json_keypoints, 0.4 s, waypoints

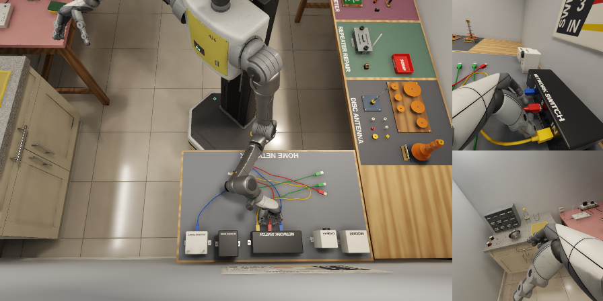R 492 -337 435, 65 42 -63, 48 -87 -8, 104, tips 9 -10 133, 25 112 135, 7 113 135, -11 113 131. L 397 651 32, 46 49 -74, 74 -67 2, 10, tips 17 -31 122, 19 -67 123, 7 -48 67, -11 -46 61. Base. Camera 614 568 1277, -25 -22 -94, -71 71 2
{"right": {"points": [413.3, -387.9, 510.7, 461.7, -283.4, 440.3, 521.6, -391.1, 430.2], "thumb": [8.8, -9.9, 133.1], "index": [24.9, 112.2, 134.9], "middle": [6.5, 112.7, 135.3], "ring": [-11.4, 113.1, 131.3]}, "left": {"points": [341.4, 592.9, 121.1, 408.3, 640.9, 32.5, 385.7, 661.4, 31.8], "thumb": [16.5, -31.1, 121.6], "index": [18.6, -67.1, 123.3], "middle": [7.2, -48.4, 67.5], "ring": [-10.7, -46.1, 60.6]}, "base": [0.0, 0.0, 0.000]}

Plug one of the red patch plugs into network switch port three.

{"right": {"points": [413.2, -388.7, 510.6, 461.6, -284.1, 440.3, 521.5, -391.8, 430.1]}, "left": {"points": [336.6, 585.8, 119.2, 403.4, 634.1, 30.7, 380.6, 654.7, 30.1], "thumb": [16.4, -31.1, 122.5], "index": [18.5, -67.3, 123.4], "middle": [6.7, -47.3, 77.1], "ring": [-10.7, -44.0, 68.8]}, "base": [0.1, 0.0, 0.000]}
